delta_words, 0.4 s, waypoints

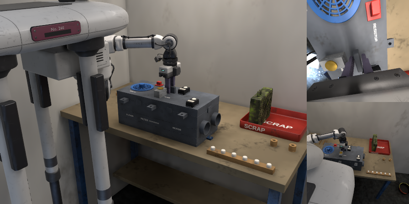R 66 498 1419, 0 100 0, 59 0 81, 24. Base. Camera 670, -1 37 93, 100 2 0

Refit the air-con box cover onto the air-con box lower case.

R up 5 near 1 tipaway 0 open 8 B500500500
